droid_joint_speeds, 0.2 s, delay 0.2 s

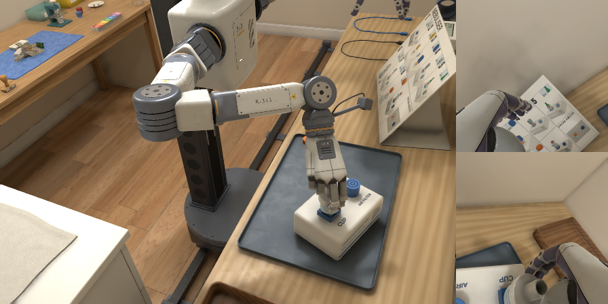R joints 121 72 -121 111 61 -91 98, 513 -457 147, 0 0 -100, 49 -87 0, 45, tips 11 17 124, 24 76 126, 7 76 125, -10 42 56, -22 42 51. L joints 121 19 -82 95 85 -97 76, 512 -3 371, 0 0 -100, -100 0 0, 96, tips 15 12 123, 21 -106 124, 4 -106 125, -13 -107 122, -28 -104 102. Torso joints 607. Camera 617 -1060 796, -38 66 -65, 90 41 -10

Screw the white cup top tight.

[0.01, 0.01, 0.01, 0.00, 0.01, -0.01, -0.01, 0.42, 0.000, -0.034, 0.000, 0.001, 0.035, 0.000, 0.001, 0.033, 0.001, 0.000, -0.003, 0.005, 0.000, 0.000, 0.000, 0.00, -0.01, 0.00, 0.00, 0.00, 0.00, 0.00, 0.00, 0.000, 0.000, 0.000, 0.000, 0.000, 0.000, 0.000, 0.000, 0.000, 0.000, 0.000, 0.000, 0.000, 0.000, 0.000, 0.000]
